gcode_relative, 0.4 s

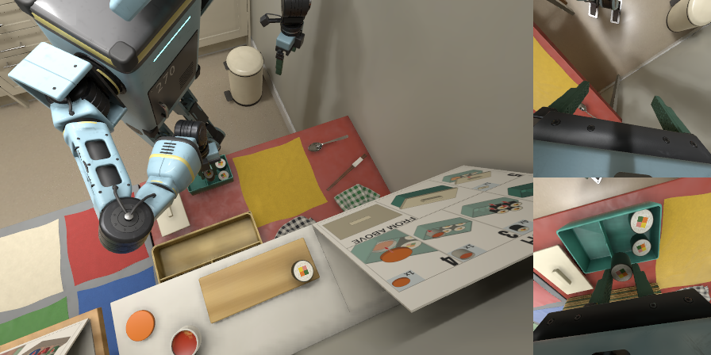R 290 -200 103, 19 -17 -97, 68 74 0, 35. L 358 267 232, 0 -1 -100, 1 100 -1, 110. Base. Camera 578 -406 964, -11 31 -94, 90 44 4

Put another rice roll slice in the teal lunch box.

T1 G91 G1 X-1.1 Y2.3 Z-3.9 A0.0 B0.0 C0.0 S33.2
